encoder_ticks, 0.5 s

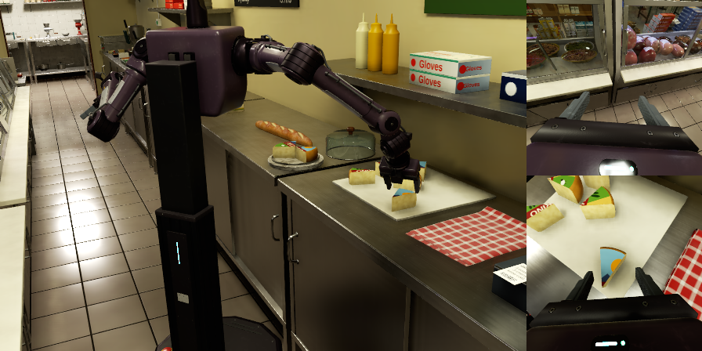R joints 85 135 -124 89 -25 28 -128, 141 -661 93, 57 0 -82, 0 -100 0, 76. L joints -38 18 62 130 -39 -109 -70, 114 628 252, -43 70 -57, 85 52 0, 89. Torso joints 898. Base. Camera -1421 -1027 688, 83 46 -33, 47 -88 -5
3012,3584,633,3060,1762,2368,595,76,1617,2249,2749,3523,1610,806,1255,89,898,0,0,2048

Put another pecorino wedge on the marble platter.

3062,3540,583,3036,1787,2336,609,76,1618,2249,2749,3523,1610,806,1256,89,898,0,0,2048
